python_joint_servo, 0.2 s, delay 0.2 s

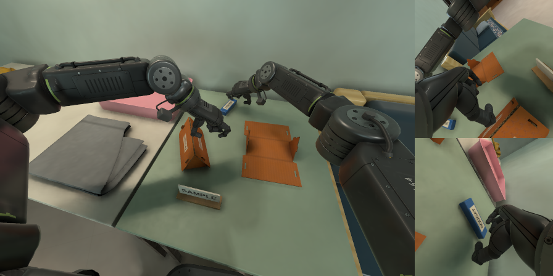R joints 89 9 -92 35 114 -47 -64, 737 -42 39, 38 -5 -93, 28 96 6, 28, tips 13 11 91, 13 68 92, 5 37 62, -8 34 55, -18 33 50. L joints 104 44 -96 112 112 -54 -20, 447 45 106, 0 0 -100, -11 99 -1, 29, tips 13 -11 91, 13 -68 91, 5 -37 63, -8 -34 56, -18 -33 50. Torso joints 544. Base. Camera 134 11 435, 68 9 -72, 13 -99 0
right.servo_j([1.550, 0.161, -1.614, 0.613, 1.988, -0.812, -1.120])
right.gripper.move(0.028)
right.move_thumb(0.013, 0.011, 0.091)
right.move_index(0.013, 0.068, 0.092)
right.move_middle(0.005, 0.037, 0.062)
right.move_ring(-0.008, 0.034, 0.055)
right.move_little(-0.018, 0.033, 0.050)
left.servo_j([1.810, 0.763, -1.670, 1.947, 1.961, -0.947, -0.352])
left.gripper.move(0.029)
left.move_thumb(0.013, -0.011, 0.091)
left.move_index(0.013, -0.068, 0.091)
left.move_middle(0.005, -0.037, 0.063)
left.move_ring(-0.008, -0.034, 0.056)
left.move_little(-0.018, -0.033, 0.050)
torso.move(0.544)
base.move(0.000, 0.000, 0.000)

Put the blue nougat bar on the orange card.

right.servo_j([1.590, 0.078, -1.754, 0.620, 1.947, -0.701, -0.863])
right.gripper.move(0.029)
right.move_thumb(0.013, 0.011, 0.090)
right.move_index(0.012, 0.068, 0.092)
left.move_thumb(0.013, -0.010, 0.091)
left.move_index(0.013, -0.067, 0.092)
left.move_little(-0.018, -0.033, 0.051)
